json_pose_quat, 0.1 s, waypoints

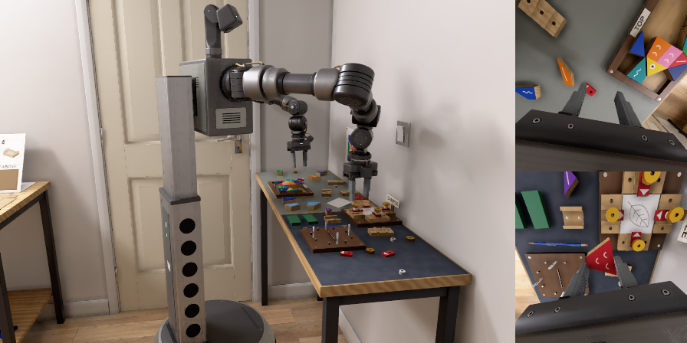R 409 -453 116, 0 0 -100, 100 -8 0, 46. L 547 176 92, 0 -10 -99, -100 2 0, 51. Base. Camera -476 -1504 527, 41 88 -23, 90 -43 -1
{"right": {"position": [0.409, -0.453, 0.116], "rotation": [0.001, 0.735, 0.678, 0.000], "gripper": 0.046}, "left": {"position": [0.547, 0.176, 0.092], "rotation": [0.037, 0.700, -0.712, 0.036], "gripper": 0.051}, "base": [0.000, 0.000, 0.000]}

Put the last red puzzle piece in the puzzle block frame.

{"right": {"position": [0.411, -0.395, 0.117], "rotation": [0.000, 0.676, 0.737, 0.000], "gripper": 0.041}, "left": {"position": [0.576, 0.186, 0.092], "rotation": [0.039, 0.759, -0.648, 0.048]}, "base": [0.000, 0.000, -0.001]}
